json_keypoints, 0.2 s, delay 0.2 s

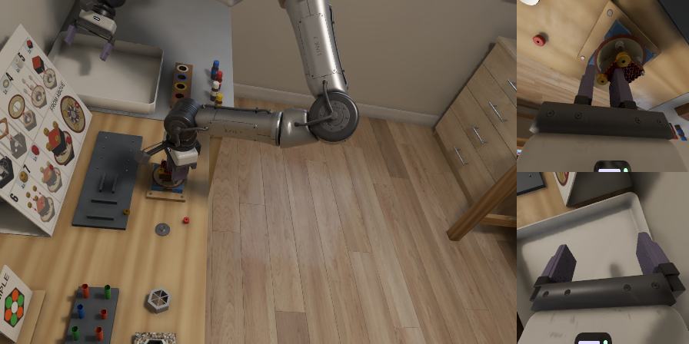R 145 -258 927, 72 12 -68, 33 -92 19, 94. L 324 206 878, 0 0 -100, -54 -84 0, 26. Base. Camera 930 567 1657, -68 -18 -71, -47 85 23
{"right": {"points": [58.1, -271.6, 1009.2, 125.8, -204.9, 916.3, 163.8, -310.1, 938.5]}, "left": {"points": [323.7, 206.5, 998.2, 311.6, 187.2, 878.2, 336.2, 225.5, 878.2]}, "base": [0.0, 0.0, 0.000]}

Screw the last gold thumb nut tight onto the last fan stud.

{"right": {"points": [58.1, -271.4, 1008.9, 125.8, -204.7, 916.0, 163.8, -309.9, 938.2]}, "left": {"points": [323.9, 206.2, 998.7, 310.5, 190.3, 878.7, 337.4, 222.1, 878.7]}, "base": [-0.2, -0.1, 0.000]}
